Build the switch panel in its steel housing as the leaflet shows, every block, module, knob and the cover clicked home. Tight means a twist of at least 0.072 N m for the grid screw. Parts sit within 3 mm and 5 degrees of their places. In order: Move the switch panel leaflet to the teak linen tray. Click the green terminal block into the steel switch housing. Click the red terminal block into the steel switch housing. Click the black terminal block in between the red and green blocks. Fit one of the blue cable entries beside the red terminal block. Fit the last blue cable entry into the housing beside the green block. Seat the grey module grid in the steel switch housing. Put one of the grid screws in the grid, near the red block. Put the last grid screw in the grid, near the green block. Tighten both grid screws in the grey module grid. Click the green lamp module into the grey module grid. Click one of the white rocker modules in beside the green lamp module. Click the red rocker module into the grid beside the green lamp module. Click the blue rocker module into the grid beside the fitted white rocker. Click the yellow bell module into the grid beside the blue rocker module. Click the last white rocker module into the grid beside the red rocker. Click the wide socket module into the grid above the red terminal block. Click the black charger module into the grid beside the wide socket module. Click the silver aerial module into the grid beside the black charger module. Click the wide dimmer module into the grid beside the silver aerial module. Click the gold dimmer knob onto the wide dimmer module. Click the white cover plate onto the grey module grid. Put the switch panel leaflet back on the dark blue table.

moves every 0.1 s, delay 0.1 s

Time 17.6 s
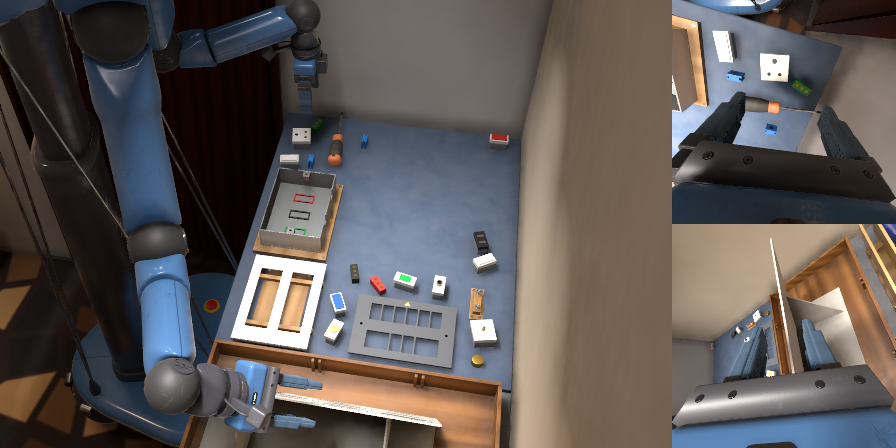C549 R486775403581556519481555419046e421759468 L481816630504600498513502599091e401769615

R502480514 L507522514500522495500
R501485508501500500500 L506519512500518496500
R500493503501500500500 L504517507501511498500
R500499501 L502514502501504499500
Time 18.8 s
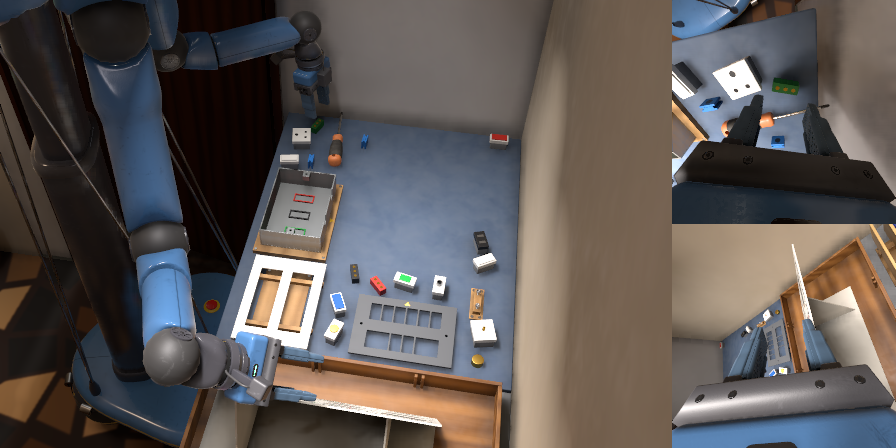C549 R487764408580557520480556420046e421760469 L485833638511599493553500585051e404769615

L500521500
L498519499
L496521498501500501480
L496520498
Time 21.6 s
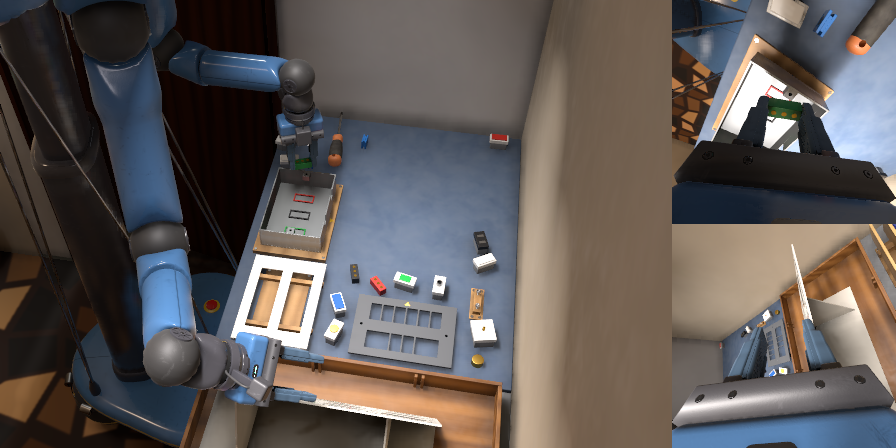C549 R487764408580557520480556420046e421760469 L477822578502600491598500519039e402769615

L493500449498518501500
L494502452498517500500
L495505460498514500500
L496508469499511500500
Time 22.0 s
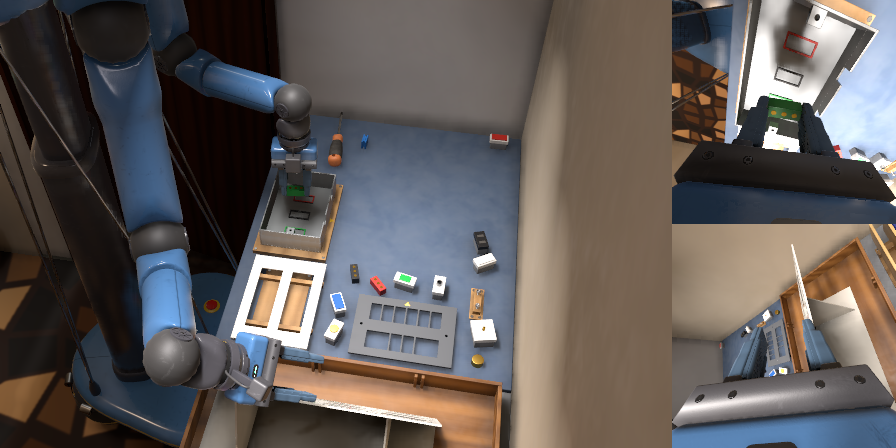C549 R487764408580557520479556420046e421760469 L474822556499599489600500492039e410769610

L498512482499506500500
L499514494499502500500
L500511499
hold
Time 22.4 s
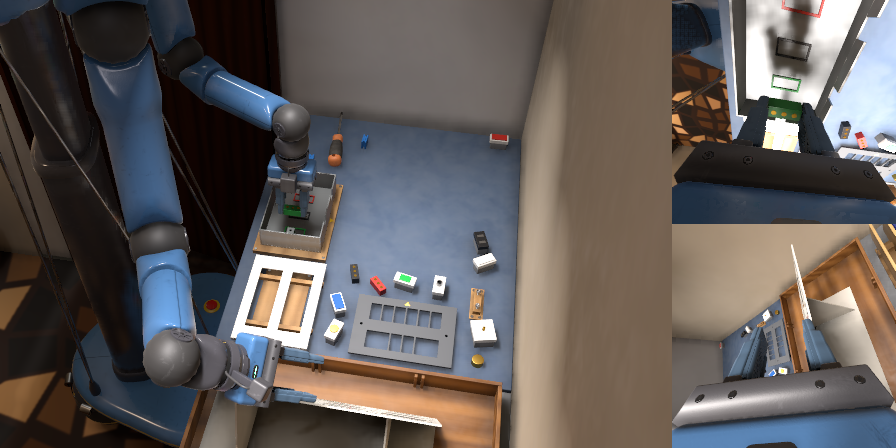C549 R487764408580557520480556420046e421760469 L472826548498599488598500482039e413768607

hold
hold
hold
L500504501
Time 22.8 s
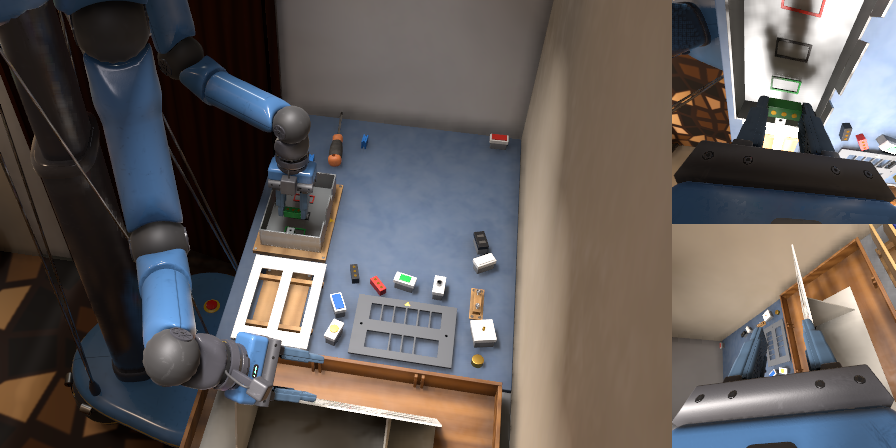C549 R487764408580557520480556420046e421760469 L473827548498599488598500482039e413768607

L501507501
L501513501
L500519500
L500522500
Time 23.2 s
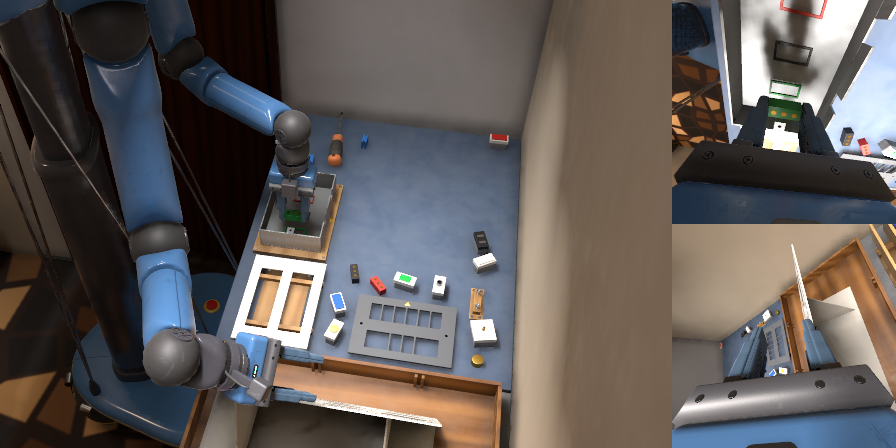C549 R487764408580557520480556420046e421760469 L473830548498599488598500482039e413768607

L500520499
L500514500
L500507500
hold
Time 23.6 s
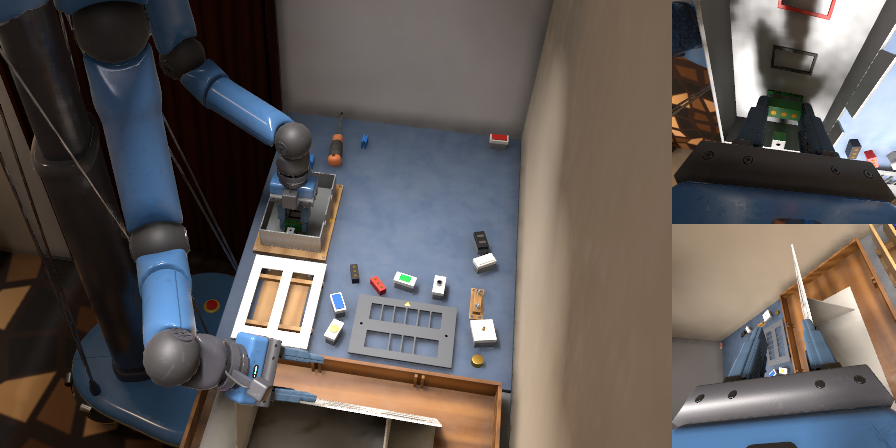C549 R487764408580557520480556420046e421760469 L473838548498599488598500482039e414768606

hold
L500501500
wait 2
L500502500
L500503500
L500504500
L500505500
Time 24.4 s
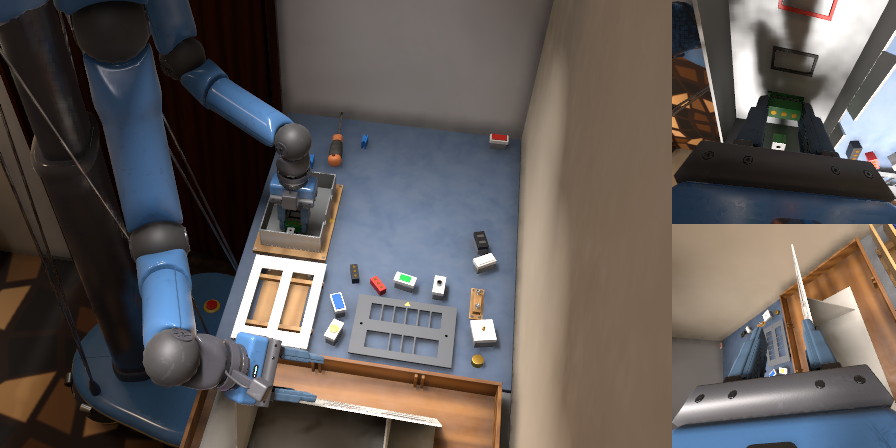C549 R487764408580557520480556420046e421760469 L473839548498599488598500482039e414768606

L500506500
L500506500
L500506500
L500506501
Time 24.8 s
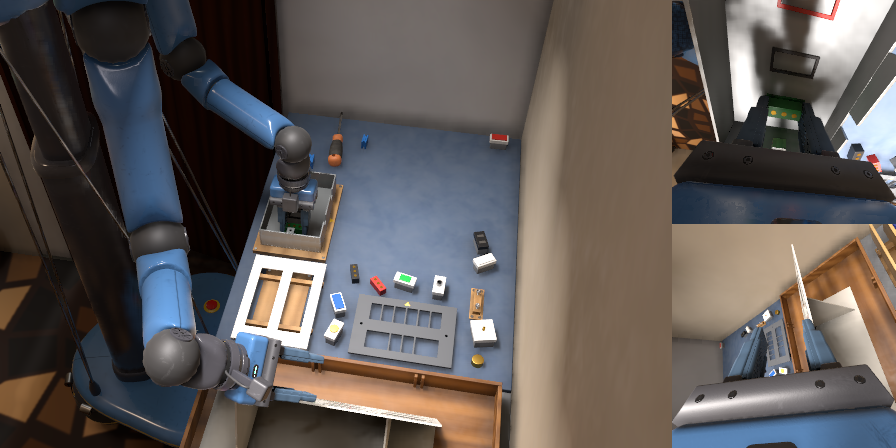C549 R487764408580557520480556420046e421760469 L473841548498599488598500482039e414768606

L500507501
L500509501
L500511501
L500512501
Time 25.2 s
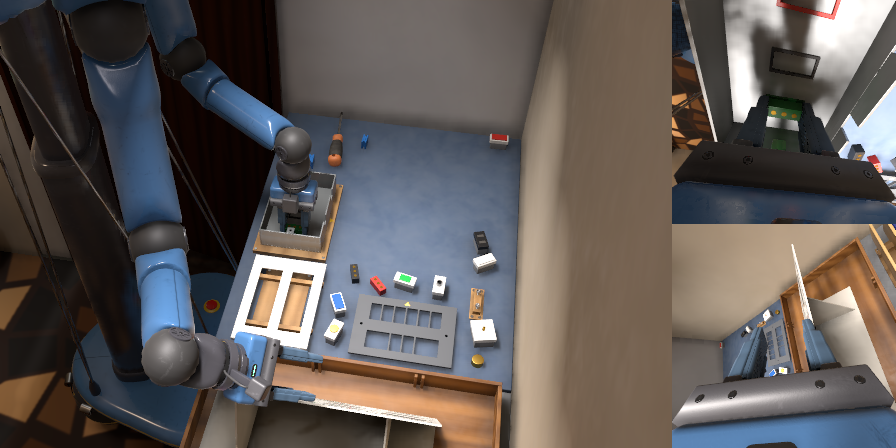C549 R487764408580557520480556420046e421760469 L473841548498599487598500482039e415768605

L501502500
hold
hold
hold
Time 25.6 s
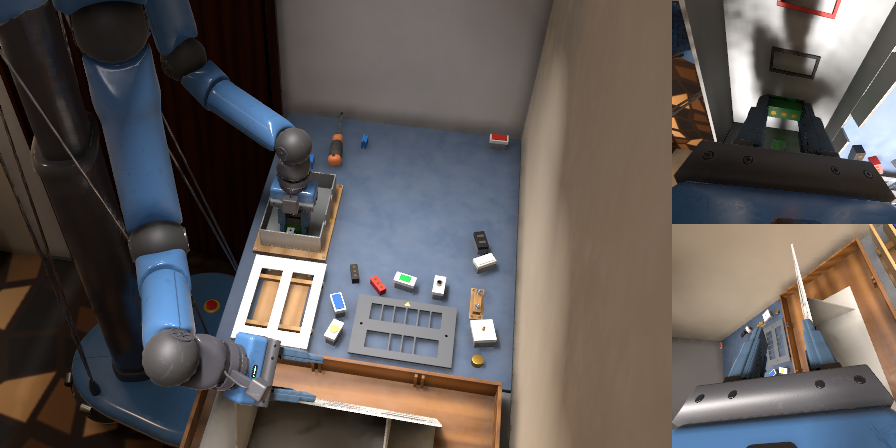C549 R487764408580557520480557420046e421760469 L473842548497599488598500482039e415768605

hold
hold
L500503501500499500510
L500504501500499500509
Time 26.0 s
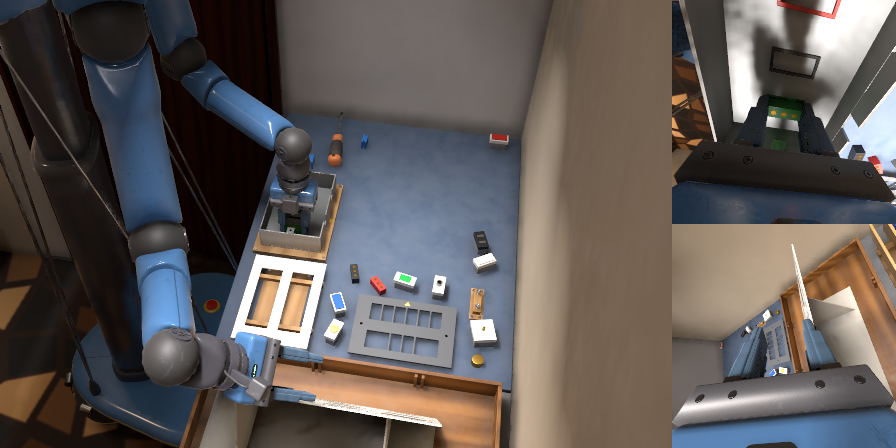C549 R487764408580557520480556420046e421760469 L473842548497599488598500482039e415768605

hold
hold
hold
hold
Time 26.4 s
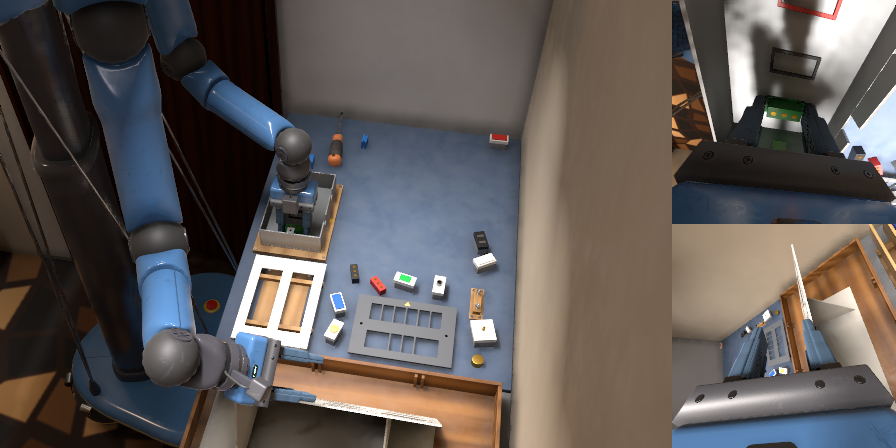C549 R487764408580557520480556420046e421760469 L473842548497599488598500482048e415768605

L500503500500500500500
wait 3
R505510514496498503500 L500490500
R509520528492495506500 L500478501
R512526539489493508500 L498473506500501500500
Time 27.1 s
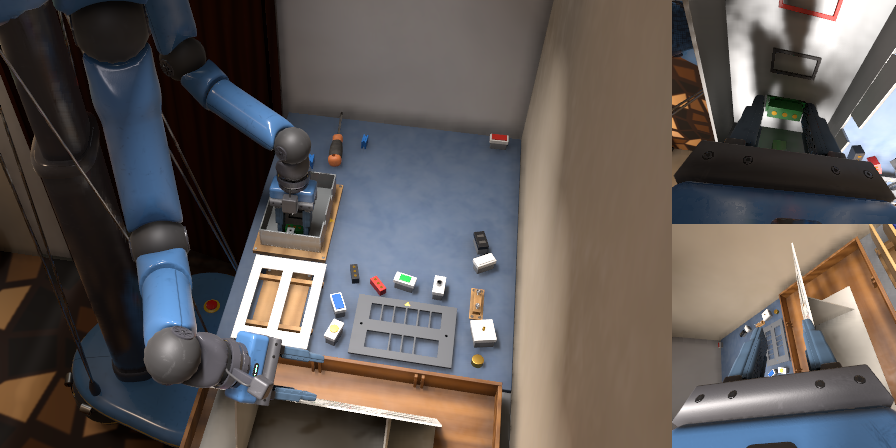C549 R487765410579559519479554418046e422761471 L473840548498599488598500482048e414768606

R513528543488492508500 L493473512501502500500
R513528545488491509500 L483474524502503500500
R512528545488490509500 L474477535503503500500
R512528545488490509500 L467484540503504500500
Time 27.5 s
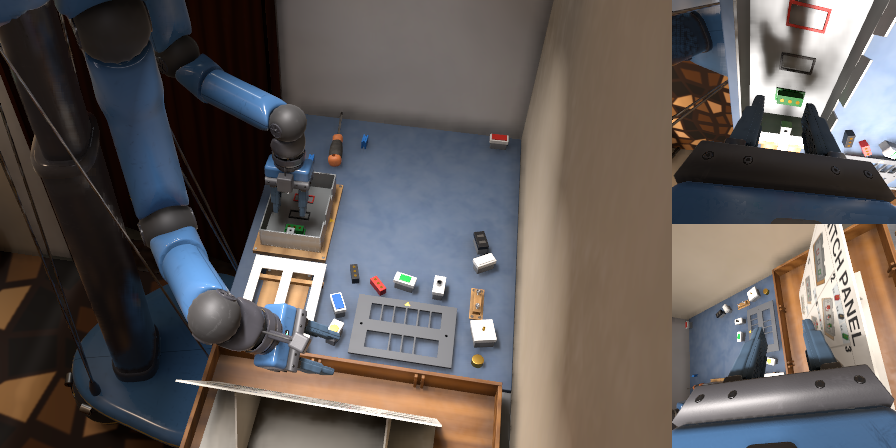C549 R494777428568571517484537408046e422766486 L469828553498599489598500480048e409769611

R512528544489490509500 L465490542503505500500
R512528544490489510500 L464493543503504499500
R512529544491489510500 L463495542503504499500
R512528544491489510500 L463497542503505500500
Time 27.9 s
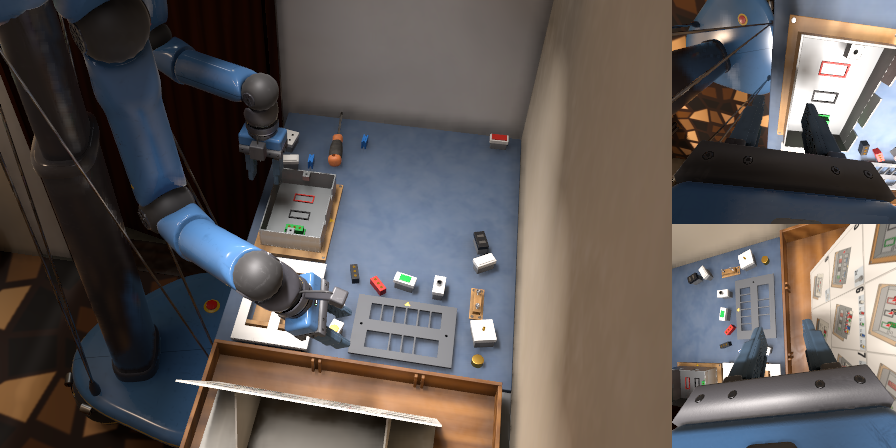C549 R499789448554583513495518402046e419768498 L455822572499600493597499474048e392768624

R513528543491488510500 L464497541503505500500
R512528544492488510500 L467497538503504499500
R512528544493488509500 L471497533503503499500
R512529543493488510500 L478497525502502500500
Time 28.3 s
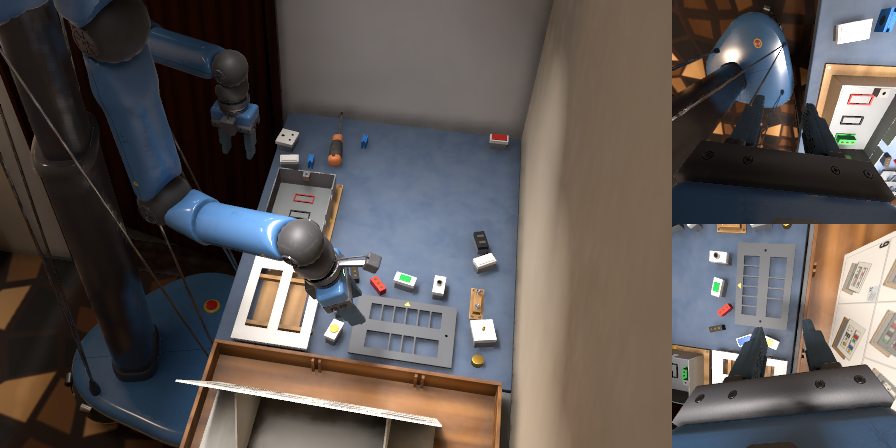C549 R505801468538592509511505401046e418769504 L439819590500600497594499467048e373761635

R513529543493488510500 L486498516502502500500
R513529543494488510500 L493500508
R513529543495487511500
R512529543496487511500
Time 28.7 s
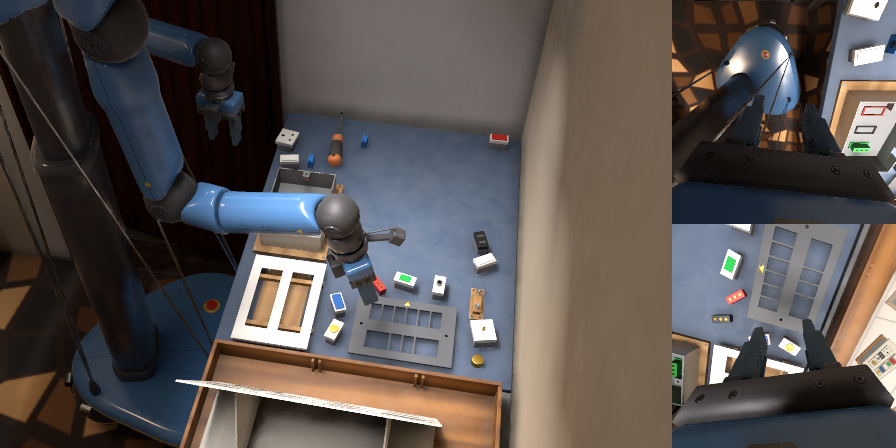C549 R511814487522598504529498404046e422768505 L432818598500600500594500465048e364756639

R512529542496488510500
R510529537497489509500
R508528531498490508500
R505524520499494505500
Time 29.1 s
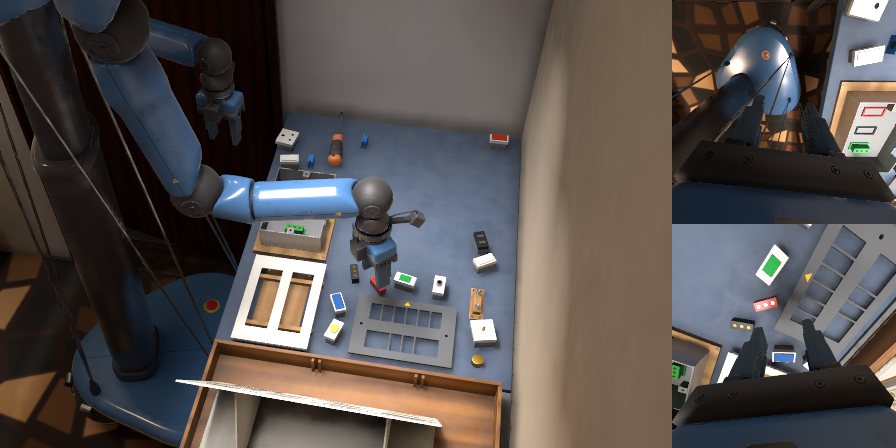C549 R516827505505600501547498412046e433766507 L433818598500600500594500465048e364756639

R503519510500497502500
R501511503
hold
hold
